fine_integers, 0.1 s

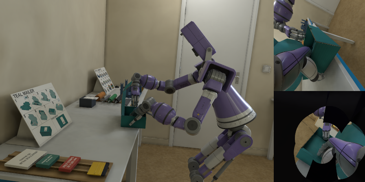R 574 -129 877, 0 2 -100, -12 99 2, 33, tips 15 24 124, 21 69 126, 3 75 129, -13 70 122. L 567 136 813, 60 8 -80, -13 99 1, 31, tips 14 -24 124, 21 -69 125, 4 -69 125, -13 -70 122. Base. Camera 348 1611 1314, 13 -97 -19, -99 -14 6
57357,-12858,87659,1841,-31346,-316,3266,1517,2444,12397,2109,6949,12566,332,7470,12934,-1271,6980,12152,56726,13612,81324,-1580,24897,611,3062,1448,-2379,12444,2083,-6941,12530,388,-6940,12509,-1255,-6980,12192,0,0,0

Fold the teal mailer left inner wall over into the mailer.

57493,-11893,86974,1862,-31301,-1095,3102,1530,2424,12400,2106,6875,12492,389,7058,12577,-1273,6975,12155,56365,13414,82481,-1562,26054,40,3051,1463,-2383,12358,2139,-7019,12502,385,-6971,12509,-1257,-6973,12195,-1,10,-2
